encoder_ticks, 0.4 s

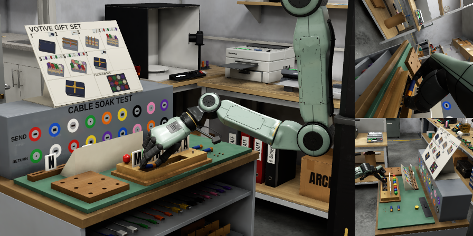R joints -6 -14 120 38 -64 -87, 492 160 68, 57 4 -82, 17 97 17, 30, tips 19 22 148, 20 89 150, 8 54 75, -13 52 67. Torso joints 727. Base. Camera -462 1568 627, 51 -83 -24, -85 -52 1
1983,1890,3416,2482,1319,1063,30,19,22,148,20,89,150,8,54,75,-13,52,67,727,0,0,2048

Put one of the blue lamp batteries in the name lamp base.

1938,1916,3443,2378,1257,1108,36,19,17,148,20,94,150,8,54,76,-13,51,68,727,0,0,2048
